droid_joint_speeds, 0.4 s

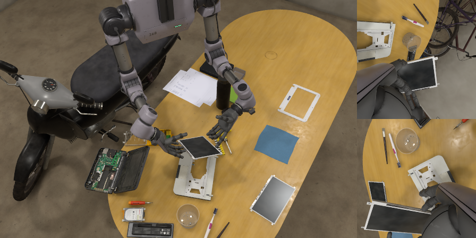R joints 5 -1 108 40 -93 107, 483 -100 367, 21 96 -16, 13 -19 -97, 96, tips 15 -12 123, 28 125 114, 5 106 127, -16 107 121, -40 102 103. L joints 3 4 98 79 -74 94, 485 55 400, 17 -89 42, -28 37 89, 96, tips 15 12 123, 31 -146 93, 5 -99 125, -15 -98 122, -44 -122 86. Torso joints 709. Base. Camera 1282 -368 1695, -57 18 -80, 38 92 -6

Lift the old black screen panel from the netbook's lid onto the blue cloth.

[0.00, 0.01, 0.00, 0.00, 0.00, 0.00, 0.00, 0.000, 0.000, 0.000, 0.000, 0.000, 0.000, 0.000, 0.000, 0.000, 0.000, 0.000, 0.000, 0.000, 0.000, 0.000, 0.00, -0.01, 0.00, 0.00, 0.00, 0.00, 0.00, 0.000, 0.000, 0.000, 0.002, 0.002, 0.000, 0.000, 0.000, 0.000, 0.000, 0.000, 0.000, 0.000, 0.000, 0.000, 0.000, -0.022, 0.080, 0.333]
